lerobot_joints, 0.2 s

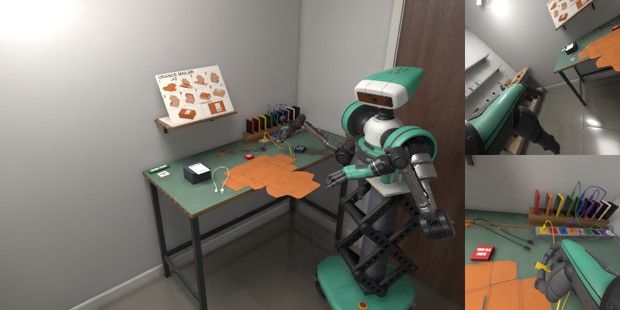R joints -2 22 44 122 5 -91 62, 356 -582 942, 41 2 -91, 4 -100 0, 2, tips 18 35 106, 18 59 108, 6 45 66, -10 42 58, -22 41 52. L joints 7 48 45 132 85 -96 -6, 367 341 1130, 24 -13 -96, -84 46 -27, 96, tips 15 12 123, 21 -106 124, 4 -106 125, -13 -107 122, -28 -104 102. Torso joints 273. Base. Camera 882 1313 1763, -11 -90 -42, -99 14 -4
{"right_j1.pos": -2.3, "right_j2.pos": 21.7, "right_j3.pos": 43.9, "right_j4.pos": 122.3, "right_j5.pos": 5.4, "right_j6.pos": -90.5, "right_j7.pos": 62.0, "right_grip.pos": 2, "right_thumb_x.pos": 18.5, "right_thumb_y.pos": 34.7, "right_thumb_z.pos": 106.0, "right_index_x.pos": 18.3, "right_index_y.pos": 59.0, "right_index_z.pos": 107.7, "right_middle_x.pos": 6.3, "right_middle_y.pos": 44.7, "right_middle_z.pos": 65.6, "right_ring_x.pos": -9.8, "right_ring_y.pos": 42.1, "right_ring_z.pos": 57.9, "right_little_x.pos": -21.5, "right_little_y.pos": 41.3, "right_little_z.pos": 52.3, "left_j1.pos": 7.1, "left_j2.pos": 47.7, "left_j3.pos": 44.6, "left_j4.pos": 132.2, "left_j5.pos": 85.0, "left_j6.pos": -96.3, "left_j7.pos": -6.4, "left_grip.pos": 100, "left_thumb_x.pos": 15.1, "left_thumb_y.pos": 12.0, "left_thumb_z.pos": 123.1, "left_index_x.pos": 21.1, "left_index_y.pos": -105.7, "left_index_z.pos": 124.2, "left_middle_x.pos": 4.0, "left_middle_y.pos": -106.2, "left_middle_z.pos": 125.3, "left_ring_x.pos": -12.5, "left_ring_y.pos": -106.9, "left_ring_z.pos": 121.5, "left_little_x.pos": -28.1, "left_little_y.pos": -104.4, "left_little_z.pos": 102.2, "t1.pos": 273.0, "forward.pos": 0.0, "left.pos": 0.0, "turn_left.pos": 0.0}

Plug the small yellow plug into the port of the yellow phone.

{"right_j1.pos": -1.9, "right_j2.pos": 22.1, "right_j3.pos": 44.0, "right_j4.pos": 120.4, "right_j5.pos": 5.8, "right_j6.pos": -89.6, "right_j7.pos": 61.7, "right_grip.pos": 0, "right_thumb_x.pos": 18.7, "right_thumb_y.pos": 37.1, "right_thumb_z.pos": 105.0, "right_index_x.pos": 19.3, "right_index_y.pos": 56.1, "right_index_z.pos": 105.7, "right_middle_x.pos": 6.3, "right_middle_y.pos": 44.7, "right_middle_z.pos": 65.7, "right_ring_x.pos": -9.9, "right_ring_y.pos": 42.1, "right_ring_z.pos": 58.0, "right_little_x.pos": -21.2, "right_little_y.pos": 41.3, "right_little_z.pos": 52.3, "left_j1.pos": 7.7, "left_j2.pos": 48.8, "left_j3.pos": 43.0, "left_j4.pos": 132.8, "left_j5.pos": 84.6, "left_j6.pos": -95.6, "left_j7.pos": -4.8, "left_grip.pos": 100, "left_thumb_x.pos": 15.0, "left_thumb_y.pos": 12.0, "left_thumb_z.pos": 123.1, "left_index_x.pos": 21.1, "left_index_y.pos": -105.7, "left_index_z.pos": 124.2, "left_middle_x.pos": 4.0, "left_middle_y.pos": -106.2, "left_middle_z.pos": 125.3, "left_ring_x.pos": -12.6, "left_ring_y.pos": -106.9, "left_ring_z.pos": 121.5, "left_little_x.pos": -28.2, "left_little_y.pos": -104.4, "left_little_z.pos": 102.2, "t1.pos": 273.0, "forward.pos": 10.1, "left.pos": -15.9, "turn_left.pos": 0.0}
